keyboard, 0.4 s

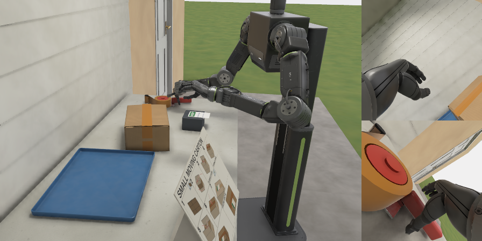R -12 708 2004, 11 90 42, -27 -38 88, 81, tips 13 -10 103, 18 89 104, 4 89 105, -11 90 102, -24 86 87. L 19 446 1325, -81 53 24, 51 85 -14, 20, tips 12 -23 104, 17 -55 105, 3 -55 105, -11 -56 102, -23 -58 92. Base. Camera 746, 1 40 92, 100 -1 0

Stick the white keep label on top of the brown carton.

R> a5 r55 s18
